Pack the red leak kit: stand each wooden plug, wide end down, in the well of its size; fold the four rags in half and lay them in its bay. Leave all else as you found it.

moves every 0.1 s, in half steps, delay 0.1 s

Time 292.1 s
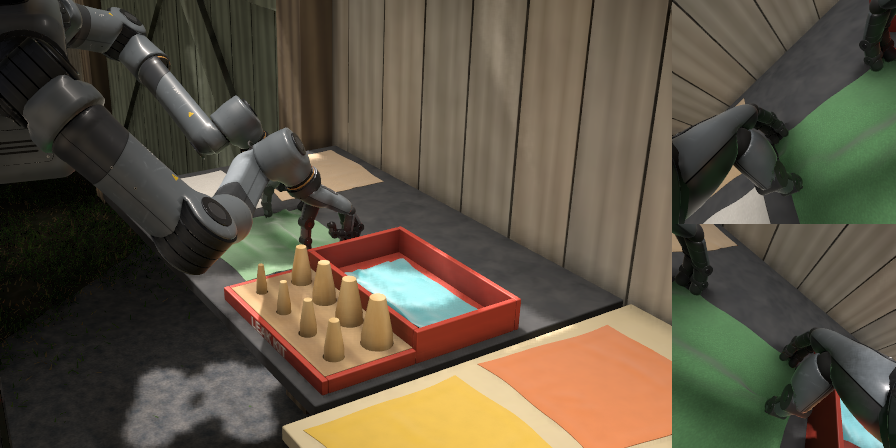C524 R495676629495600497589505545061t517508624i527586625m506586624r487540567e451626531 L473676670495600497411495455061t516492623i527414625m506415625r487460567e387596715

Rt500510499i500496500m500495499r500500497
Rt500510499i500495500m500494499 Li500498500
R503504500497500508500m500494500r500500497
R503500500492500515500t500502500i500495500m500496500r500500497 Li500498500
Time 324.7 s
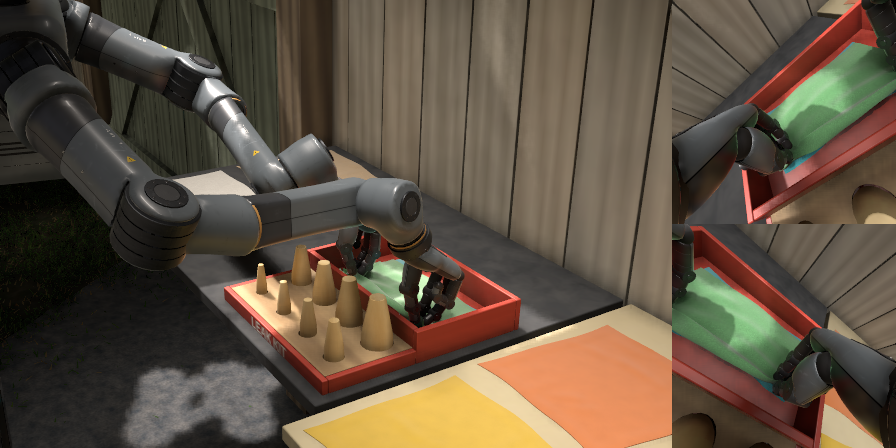C524 R533672555488599493586514550000t517533623i524548624m506546624r486542556e445606495 L505672594488599493414486450000t519456622i525441623m506450624r486457556e433606656

Rt500498500i501515501m500516501r500500507 Lt498513501i501494501m500488500r500502508
Rt500494500i502518501m500517500r500498508 Lt498517502i501493501m500485500r500500507
Rt500492501i502517500m500515501r500499506 Lt498519502m500486501r500500506
Ri501509499m500507500 Lt499509501m500493501r500501503
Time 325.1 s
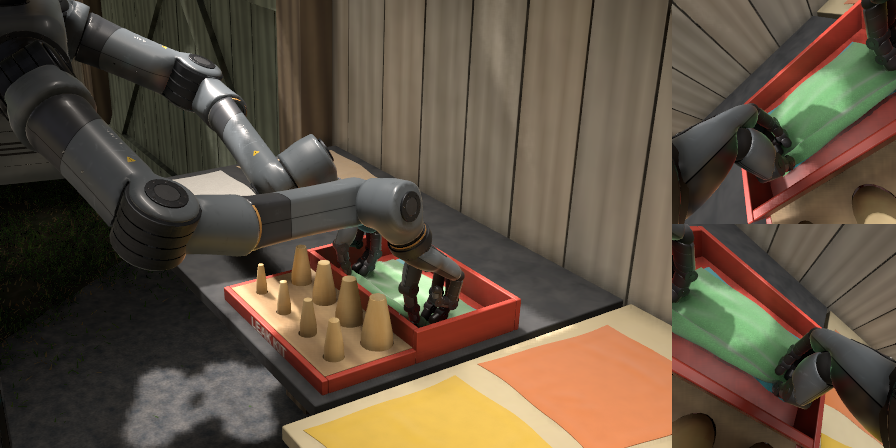C524 R533672555488599493586514550015t517530623i525561625m506562624r487541564e445606495 L505672594488599493414486450016t517468623i525435624m506437624r487459564e433606656

Lt500503500m500498500
Lt500499500
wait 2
R497498500 L499498501
R496498498 L497496500e503492503
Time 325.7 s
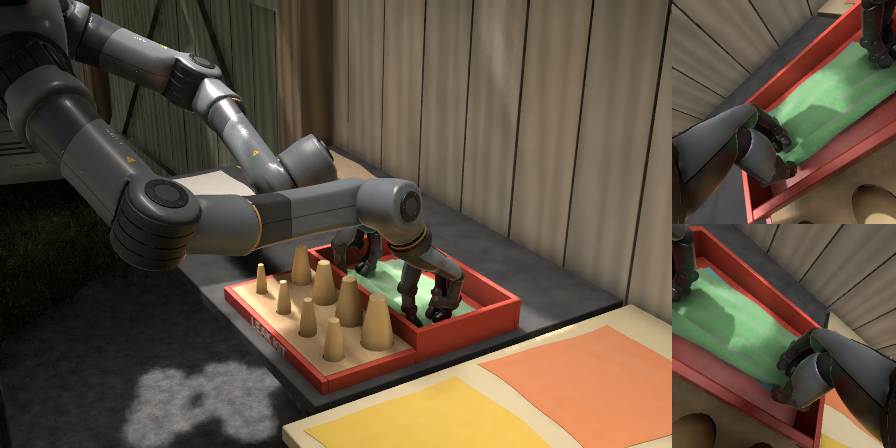C524 R533672555488599493586514550024t517527624i525567624m506566624r487541566e445606495 L505672594488599493414486450023t517473624i525433624m506433624r487460566e433606656

R494494497 L494494497
R494490497 L493490496
R493486496 L493486496
R493484496 L494482497
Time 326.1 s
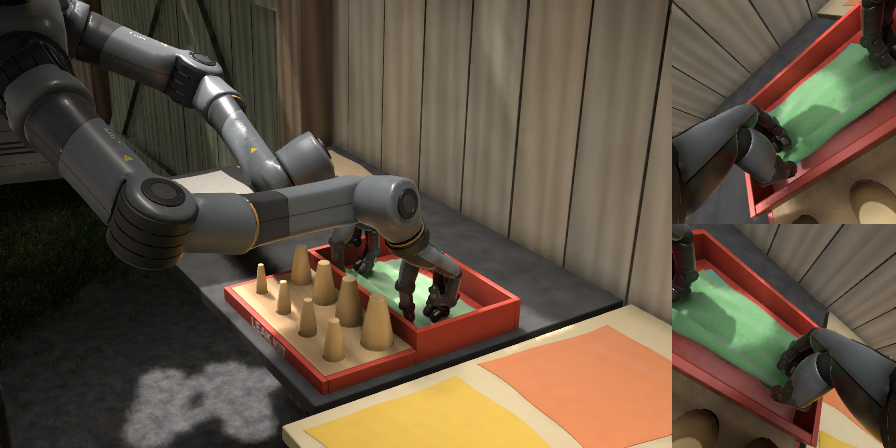C524 R532670554488599493586514550024t517527624i525567624m506566624r487541566e445606494 L504671594488599493415486450023t517473624i525433624m506433624r487460566e433605657

R494478497 L496476498
R497468500 L497470497
R503456503 L503458500
R507446504 L507446504
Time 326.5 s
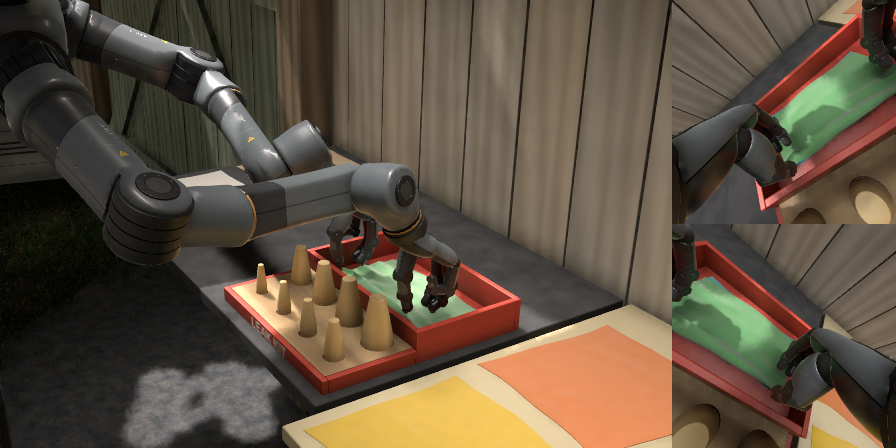C524 R531664554488599493586514550024t517527624i525567624m506566624r487541566e444603492 L504665593488599493414486450023t517473624i525433624m506433624r487460566e434603658

R511444506 L510442507
R512448508 L511448506e508474506
R508464506 L508466503e507478504
L504484502
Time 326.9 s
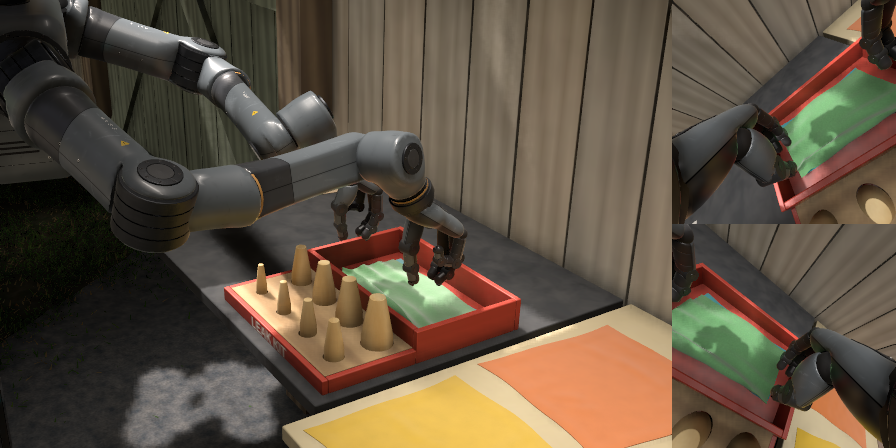C524 R534653555488599493586514550024t517527624i525567624m506566624r487541566e446599492 L506654595488599493414486450023t517473624i525433624m506433624r487460566e435599659

R500498500
hold
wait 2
R497500506t500494500i501506500m500506500 L497500506t500506500i501494500m500494500
R494500511t500489500i501511500m500512500 L492500512t500512500i501489500m500489500
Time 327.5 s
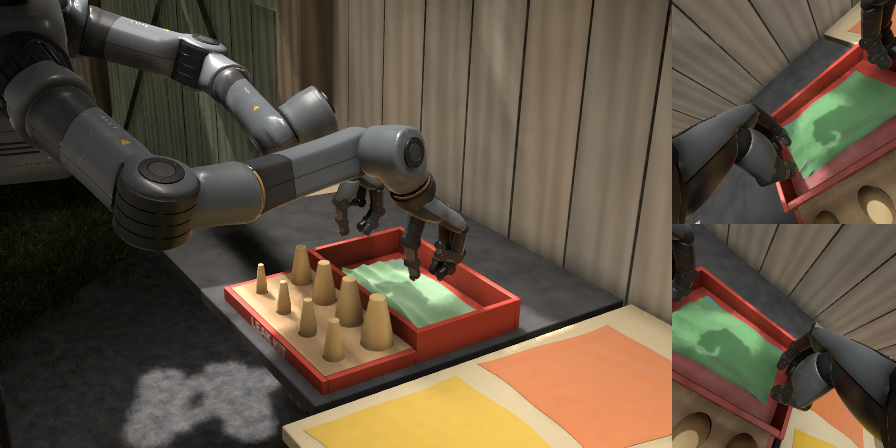C524 R534652555488599493586514550024t517527624i525567624m506566624r487541566e447599492 L506653595488599493414486450023t517473624i525433624m506433624r487460566e436597659

R487500521t500485500i501515500m500515500 L486500524t500516500i501485500m500485500
R480500532501500499500 L480500532
R472500543 L473500544500500497500
R466500554500500497500m500502500 L468498554502500496500t500502500
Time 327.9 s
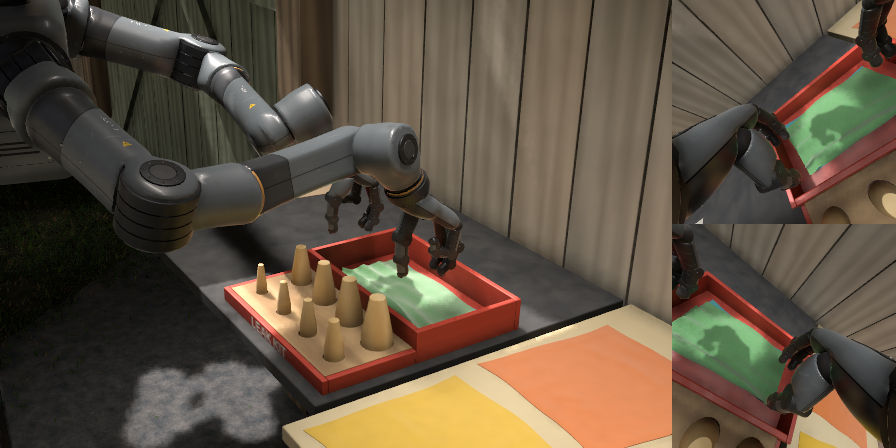C524 R531652560488599494586513550052t517513624i527582624m506581624r487541566e447600492 L504653599488599493414486450052t517488624i527419624m506419624r487460566e434598665

R457500565502500496500 L460500565
R452500575 L453498576501500499500e463500578
R448500579503500497500 L450498582503500497500e456496582
R446498583503500494500 L450500585503500497500e449496580
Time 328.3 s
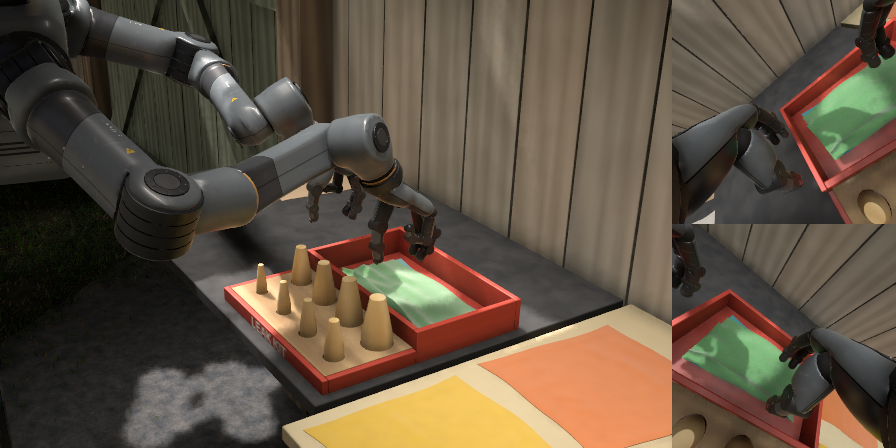C524 R523652573490599494586511550056t517511624i527583624m506583624r487541566e447603495 L496652613491599494414489450056t517490624i527417624m506417624r487460566e428600680

R446500583 L448500584503500497500e444494577
R449500583503500497500 L448498584
R446500583503500497500 L449500586503500500500
R446500583503500497500 L449500586503500497500
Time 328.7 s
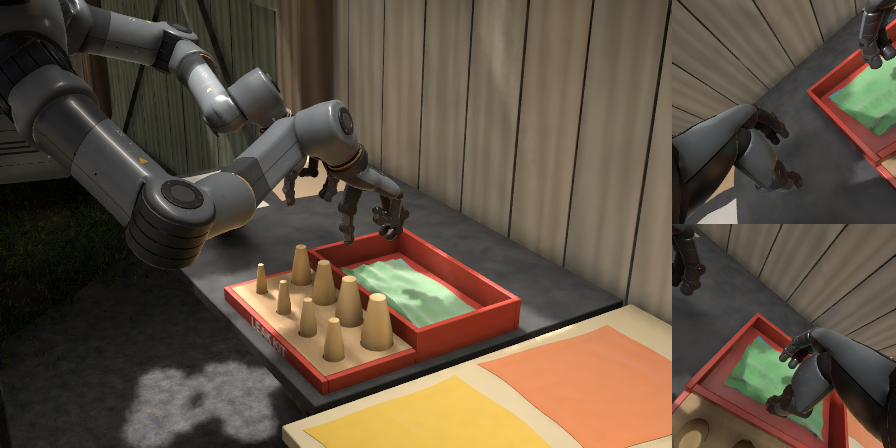C524 R512652591493600496586508550056t517511624i527583624m506583624r487541566e449609501 L485652631494600496414493450056t517490624i527417624m506417624r487460566e415599698

R445502582502500496500 L448498584503500497500e421478562
R443502580502500496500 L443500583501500499500e419468557
R441502580503500497500 L442502581501500499500e413466551
R439504579503500497500 L441504580501500499500e409462544
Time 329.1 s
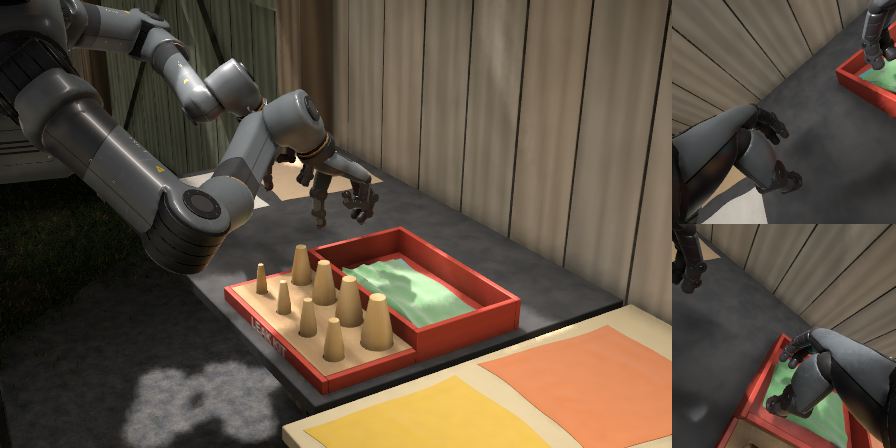C524 R500653609496600497586505550056t517511624i527583624m506583624r487541566e452616512 L473652650497600497414496450056t517490624i527417624m506417624r487460566e398594711

R438504577 L439504579501500499500
R439506573501500499500 L438504574501500499500
R453504558e507512548 L450504558
R465504541 L463504540
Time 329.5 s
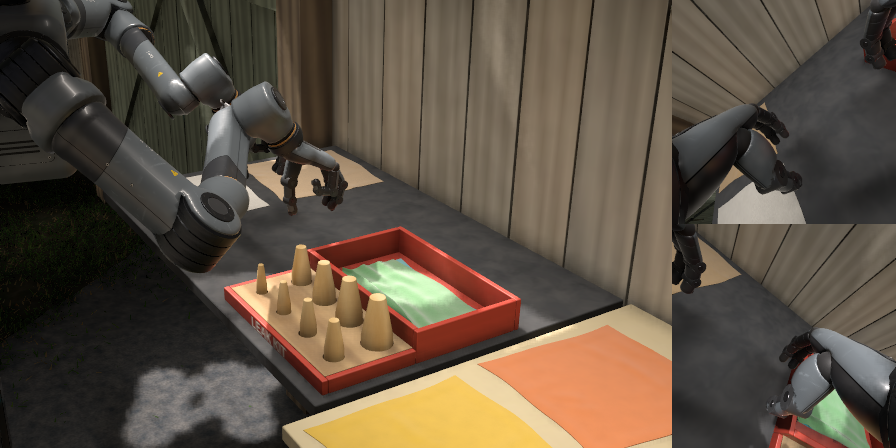C524 R486654626498600499587502550056t517511624i527583624m506583624r487541566e453622525 L460653667498600499413498450056t517490624i527417624m506417624r487460566e377585720

R472504532 L472504532
R472504532501500499500 L473502530501500499500e452490501
R472502532 L474504527e441524498
R472500529 L472504526e432554492
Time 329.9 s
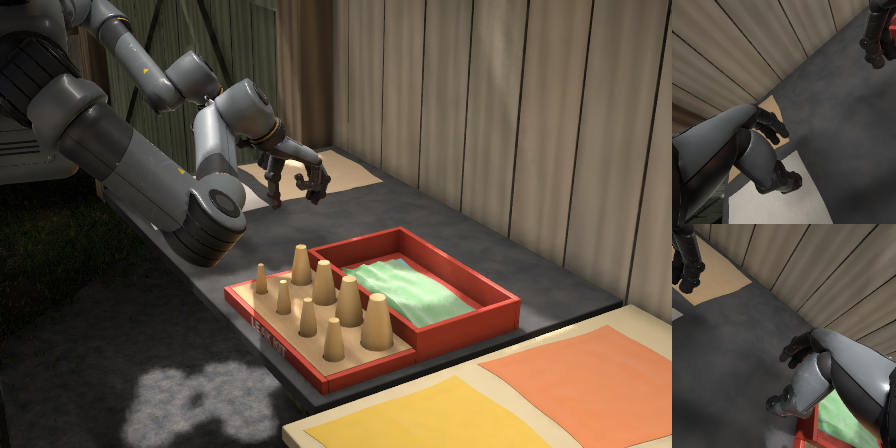C524 R479655634499600499587502550056t517511624i527583624m506583624r487541566e454624532 L454653675499600499413498450056t517490624i527417624m506417624r487460566e366580721

R475502526 L474504527e433560486
R479502525 L475504526e435552484
R479502525 L478504526e440542482
R475502526 L476504525e444542478
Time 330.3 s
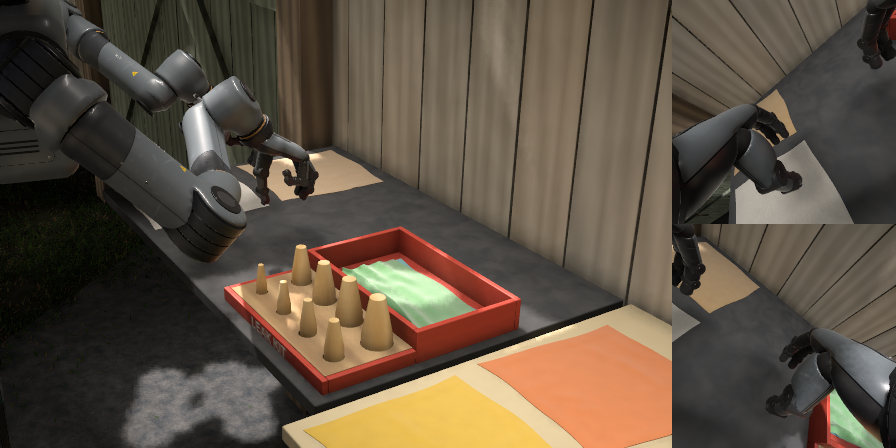C524 R474655640499600499587501550056t517511624i527583624m506583624r487541566e454625538 L448654681499600499413499450056t517490624i527417624m506417624r487460566e352590719

R466504537501500499500 L466506534500502500500e423552465
R454506554 L453508549e403558448
R444504563501500499500 L441508563501500499500e397536443
R437504570501500499500 L435506571e404498450
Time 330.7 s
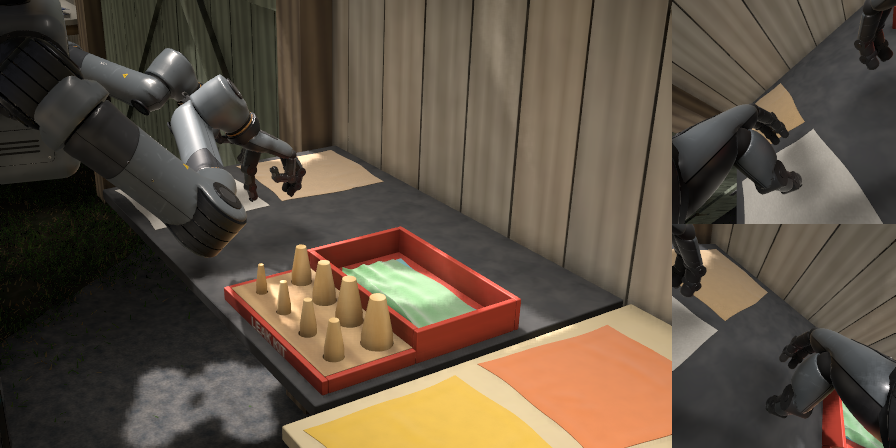C524 R468656647499600500587501550056t517511624i527583624m506583624r487541566e452626547 L443655687500600499413499451056t517490624i527417624m506417624r487460566e335601711

R435506574 L435506574
R435508574501500499500 L435508574501500499500
R435510571 L435512571
R435516566503500497500e471492565 L435520566501498499500
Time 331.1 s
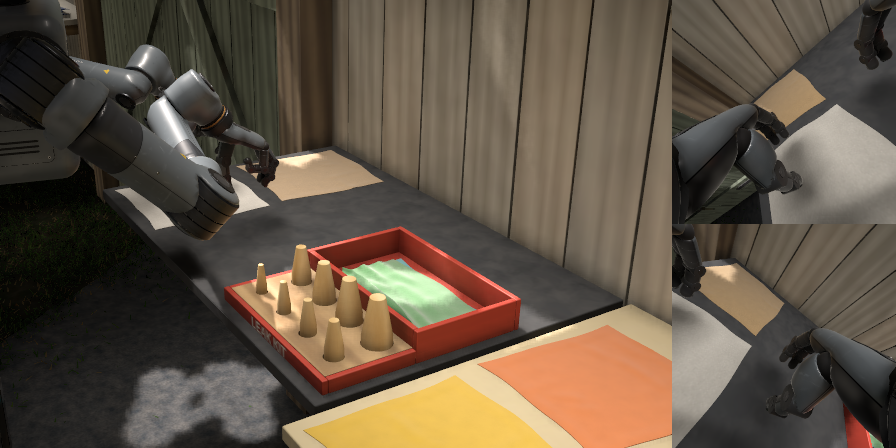C524 R453657664501600500587499550056t517511624i527583624m506583624r487541566e448627563 L427656705501600500413501450056t517490624i527417624m506417624r487460566e316598700

R440528556e487480556 L441530555503498497500
R450538541e503472541 L452540537
R464542523501500499500e509472527 L465542521501500499500
R477540508e512478513 L477540508
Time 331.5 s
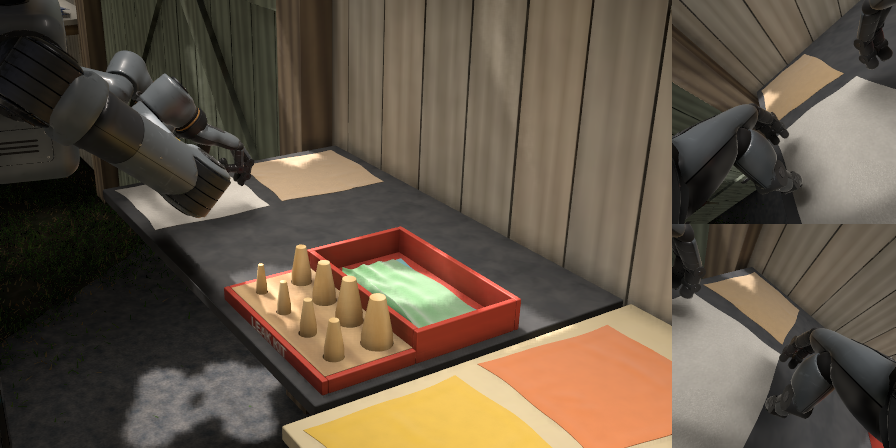C524 R440663676502600501587497550056t517511624i527583624m506583624r487541566e444623576 L415662717503600501414503450056t517490624i527417624m506417624r487460566e306595692

R486534500e513484505 L486534500
R492522497e510488502 L493524496
R497512497e508490500 L496512498
hold
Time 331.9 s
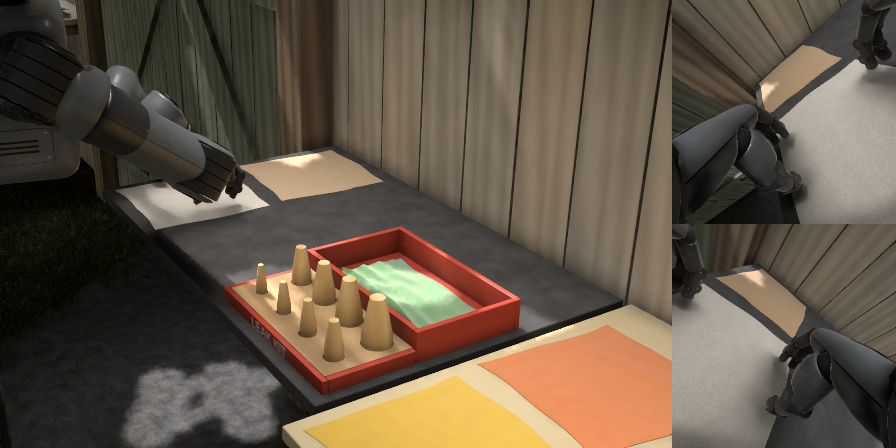C524 R437670677503600501587496550056t517511624i527583624m506583624r487541566e446619578 L411669718503600502413503450056t517490624i527417624m506417624r487460566e304597688

R500500500
L501500499
hold
hold
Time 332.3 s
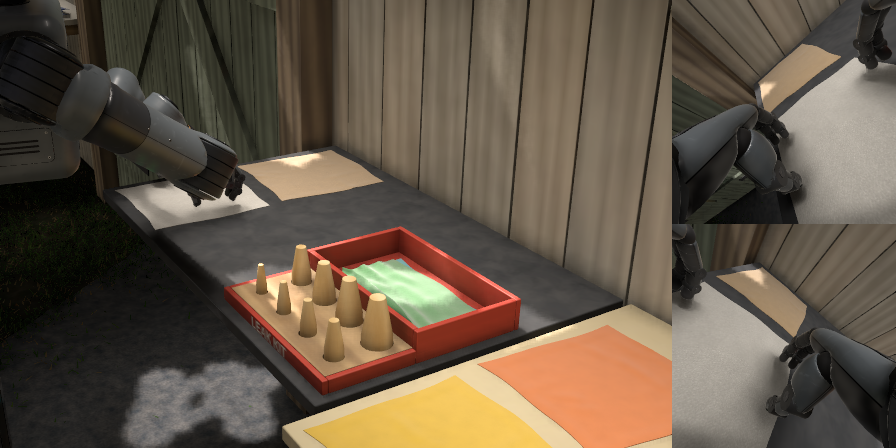C524 R437671677503600501587497550056t517511624i527583624m506583624r487541566e447619578 L411670718503600502414503450056t517490624i527417624m506417624r487460566e304598688

R500502500e504494499
Re510486502 L501502501
R500504497 L501506501
R500506497e508490500 L503508500
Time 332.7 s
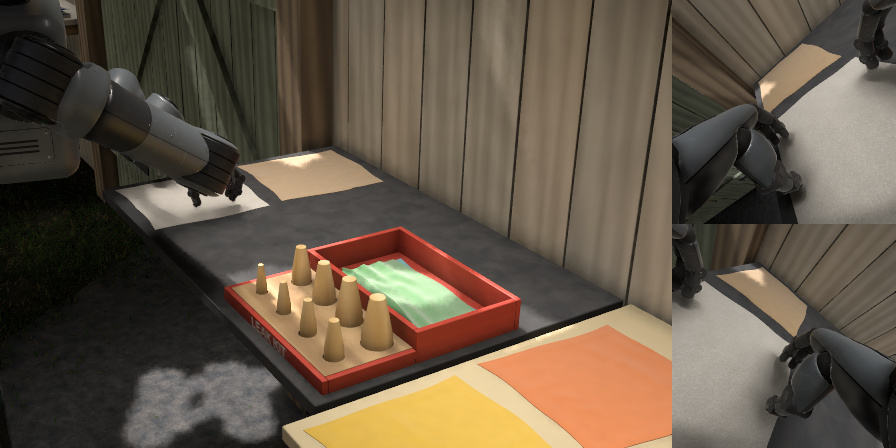C524 R437671677503600501587497550056t517511624i527583624m506583624r487541566e448617579 L411670718503600502414503450056t517490624i527417624m506417624r487460566e304598688

R500510497e506492500 L503512500
R500512497501500499500e501498499 L503514500501502499500
R499514496 L503516500
R500514497 L503516500
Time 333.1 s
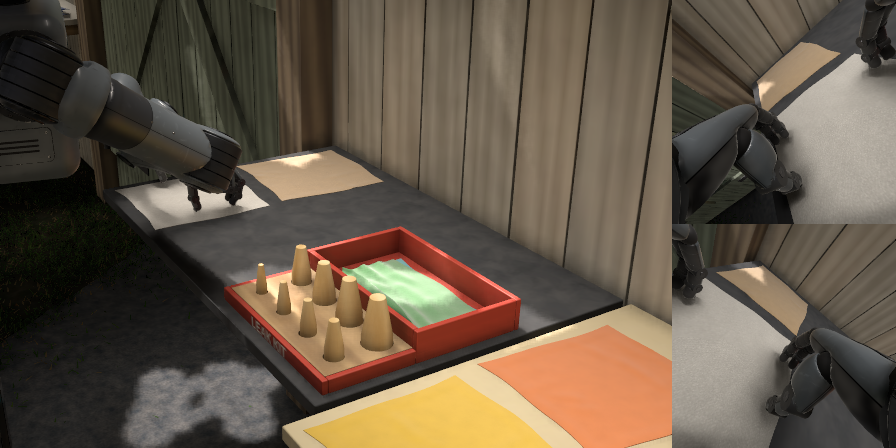C524 R437674676504600502587496550056t517511624i527583624m506583624r487541566e449616579 L412673718503600502413504451056t517490624i527417624m506417624r487460566e305600688

R501514499e501498501 L500512500
R500512500e505490506 L500510500
Re508486506 L500508500
R500502500
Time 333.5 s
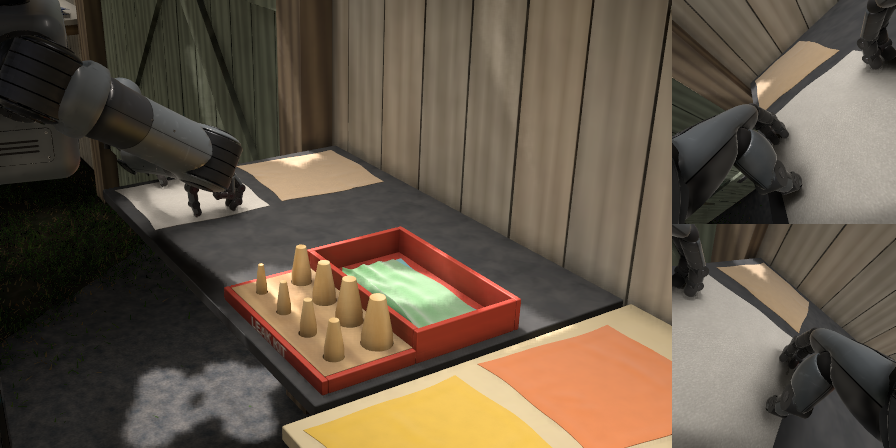C524 R437676676504600502587496550056t517511624i527583624m506583624r487541566e449616579 L412675718504600502413504451057t516490624i527417624m506417624r487460566e306602688

R500504500e503492503
hold
Lt501499500
hold
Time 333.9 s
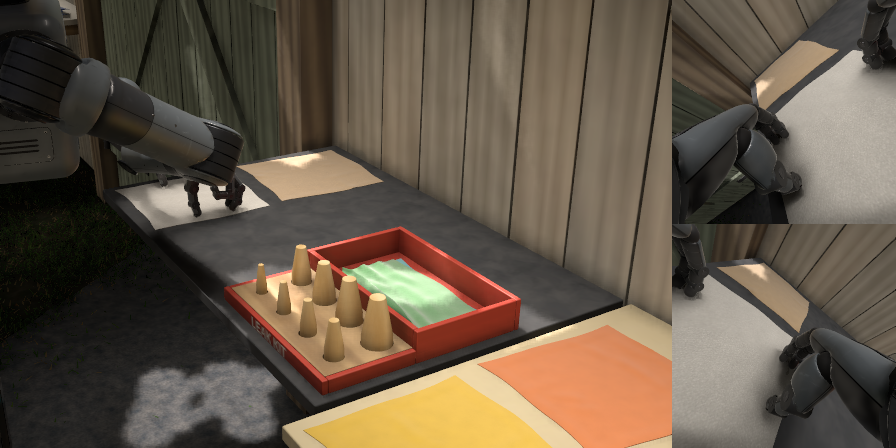C524 R437676676504600502587496550056t517511623i527583624m506583624r487541566e450614580 L412675718503600502413504451056t516490623i527417624m506417624r487460566e306601688

Rt500499500
Lt502499500
hold
R500504500
L500504500
R500506500
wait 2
R503506503 L504504502
R507506504 L507504504t502499501
R510506505 L508504506
R511506506 L511504506
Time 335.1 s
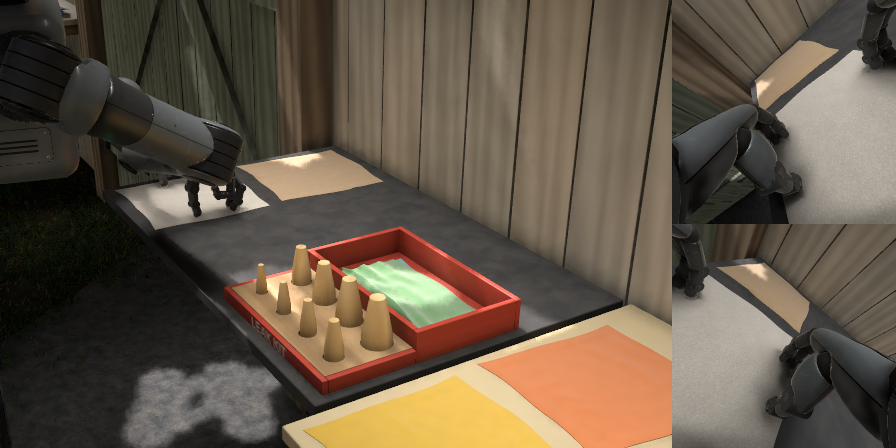C524 R437676676503600502587496550057t516509623i527583624m506583624r487541566e450614580 L412675718503600502413504451058t516491623i527417624m506417624r487460566e306602689

R512506508 L511504506t502495500
R514504506t502505501 L512504508t502492500
R514504506t502507501 L512504508
R514504506t502508501 L512504508t501491500
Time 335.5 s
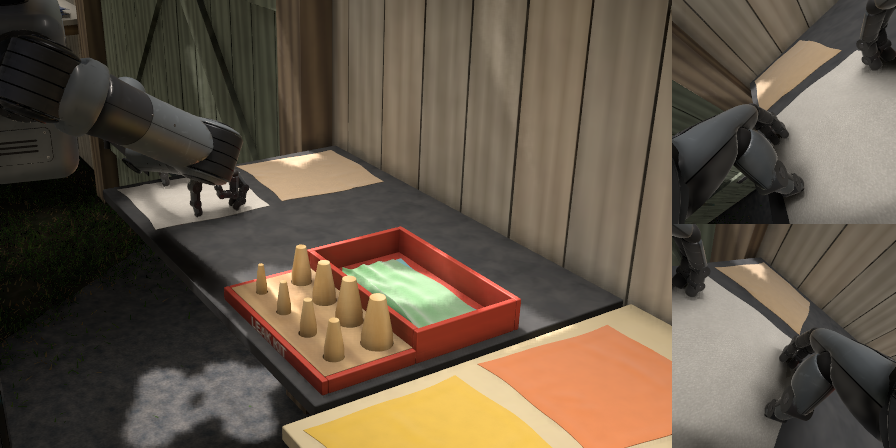C524 R439676677503600502587496550062t516505623i527583624m506583624r487541566e450613580 L414675720503600502413504451061t517494624i527417624m506417624r487460566e308602690

R512506508t502510500e504490504 L511504509t501490500
R512506508t501511500e507484507 L511504509t501490500
R515506508t502512500e507484507 L512504508t500490499
R514506506e505486506 L512504508t500494500i500503500m500502500
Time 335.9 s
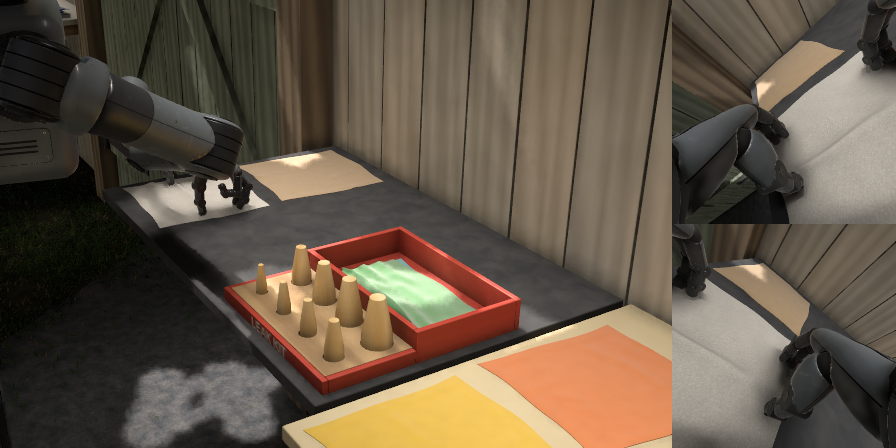C524 R441676678503600502587496550061t517506624i527583624m506583624r487541566e451611581 L416675721503600502413504451058t518491624i527417624m506417624r487460566e309603692

R513506505t501512499e503490506 Lt500492500i500505500m500505500r500500498
Li500506500m500505500r500500497
Rt501511499 Lt499496500m500504500r500500497
Rt501509500 Lr500500497
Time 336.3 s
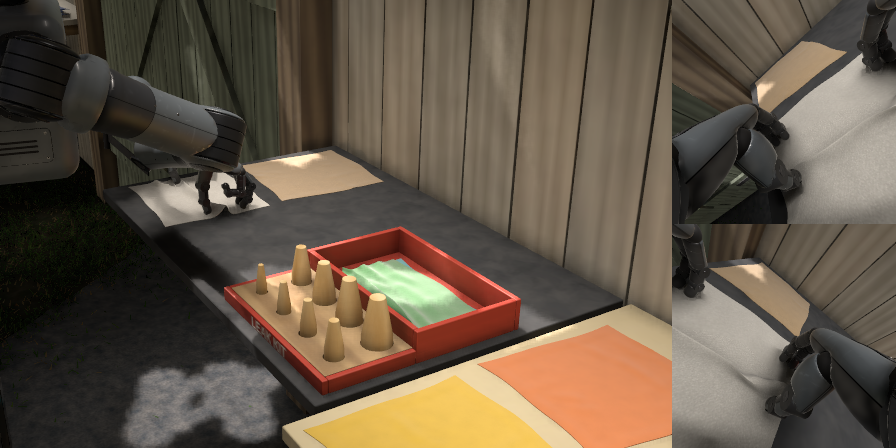C524 R442676679503600502587497550056t517511623i527583624m506583624r487541566e451609582 L418675721503600502413504451048t518485624i526422624m506421624r487460565e311604693

Li500502500m500502500
Lr500499499
Rt500507500
Lm500501500r500500501
Rt500504500i500497501m500497500 Lt500497500i500501500m500502500r500500502
R506504500t500501500i499495500m500495500 Lt500492499i500504500m500504499r500500501
R506500500t500501500 L500502503t501485497i499508499m500507498r500500499
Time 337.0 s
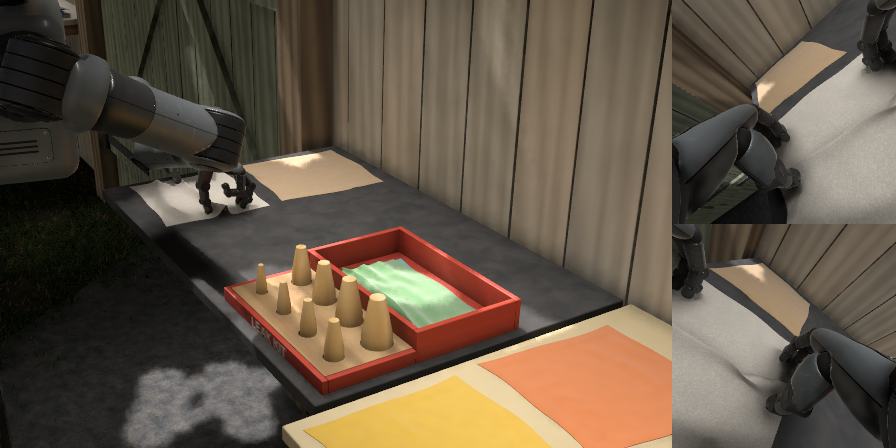C524 R442676679503600502587497550055t517512624i527583624m506582624r487541566e451609582 L418675721504600502413504451043t517484624i526425624m506425624r487459563e311604693

R503492500t500501500i500495500m500495500 L500498503t501481496i499509498m500508498r500500497
R500484500500500500500t499500500i500495500m500495500 L501496501t501486497i499507499m500507499
R499476499t499500500i500499500m500499500 L501492499500500500500t500496500i500503500m500503500r500500497
R497472497t500506500i500499500m500499500 L499488499t500503502m500501501r500499497
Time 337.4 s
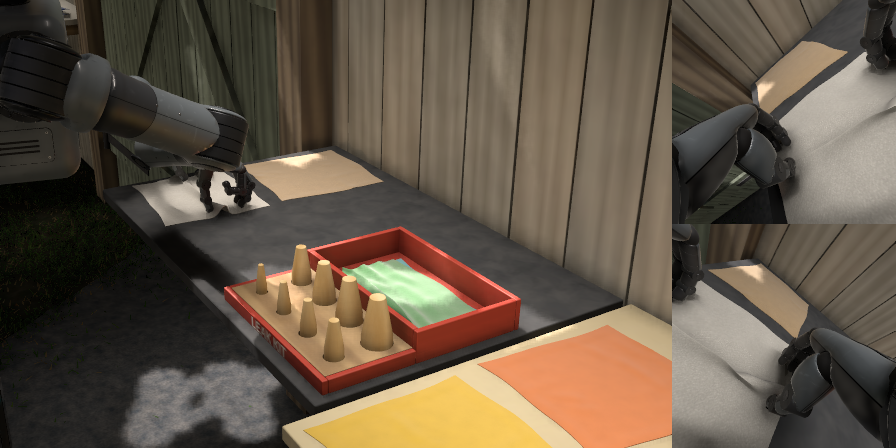C524 R443675679503600502587496549049t517512624i526577624m506577624r487541566e452609582 L418675722503600502413504451019t518469621i525433623m506432622r487459561e310603693

R493476496t500502500i500499500m500499500 L493486496499500501500t499513503i501493501m500493502r500500506
R488482492499500501500t500505500i500498500m500498500 L488488492497500503500t499513502i501491501m500492502r500502507
R482490489497500503500i500499500m500499500 L485492490498500504500r500501506
R486496491t500501500 L489496494r500500503
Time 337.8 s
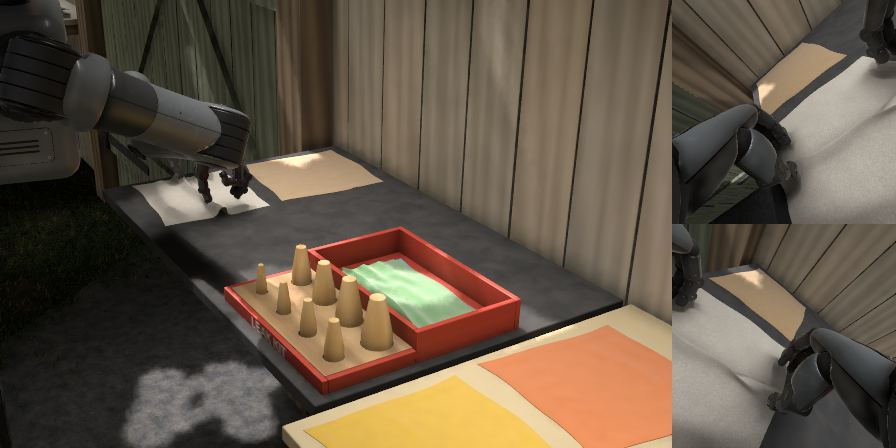C524 R441669678503600502587497550043t517515624i526575624m506574624r487541566e453607581 L416672721502600501413503451030t517476623i526430624m506429624r487460564e309601693

Rt500501500
Rt501508499i500496500m500496499r500500499
Rt500501500i500501500m500500501r500499500
Rt500501500i500501500m500501500 L500500500
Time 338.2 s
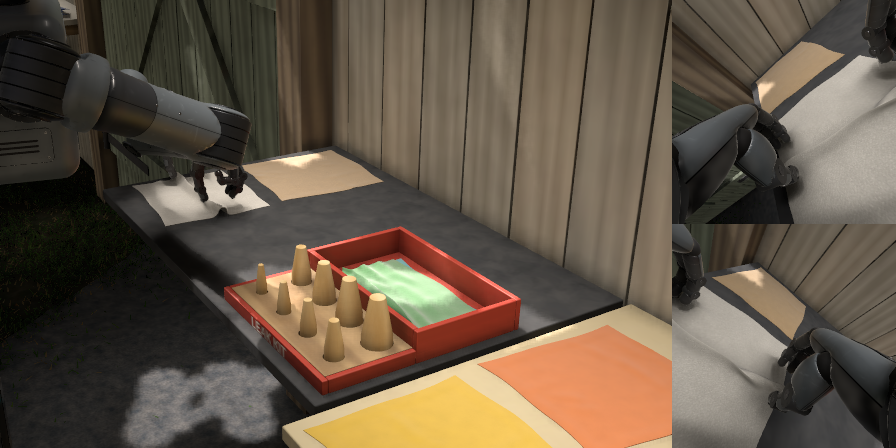C524 R439669677502600501587498550038t517519624i526573624m506573624r487541566e453608581 L415672720501600501413502451037t517480623i526426624m506426625r487460567e308600692

R499500499i500501500r500500501 L499500499
R496504498 L497500497
R494506497 L494502497499500501500
R493510496 L493504496
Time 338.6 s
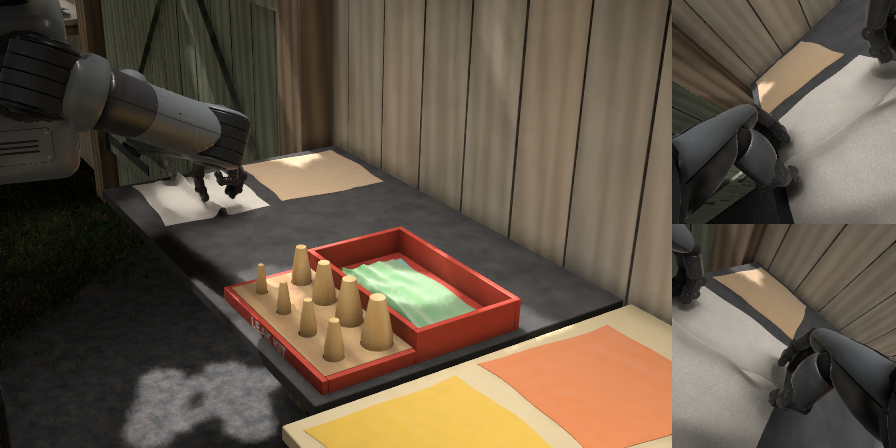C524 R439669677502600501587498550038t517520624i526574624m506574624r487540567e453608581 L415672720501600501413502451037t517480623i526426624m506426625r487460567e308600692

R493512496500500503500 L493506496499500501500
R492516497 L493510496
R496518498 L496512498
R499520499 L499512499
